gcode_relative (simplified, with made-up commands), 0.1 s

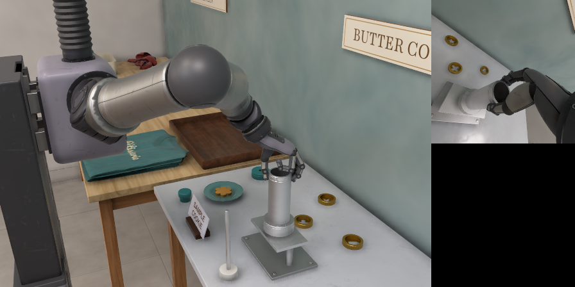R 432 -200 1013, 0 0 -100, 92 -40 0, 46, tips 13 9 105, 20 68 106, 5 68 106, -8 34 55. Base. Camera -6 -982 1488, 31 86 -40, 93 -36 -3

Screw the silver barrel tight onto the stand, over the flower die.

G91 G1 X0.0 Y0.0 Z0.0 A0.0 B0.0 C0.0 S28.3
M100 (thumb) 0.5 5.6 -2.4
M100 (index) 0.0 -2.9 -1.0
M100 (middle) -0.5 -3.6 -1.3
M100 (ring) 0.0 0.0 -1.3
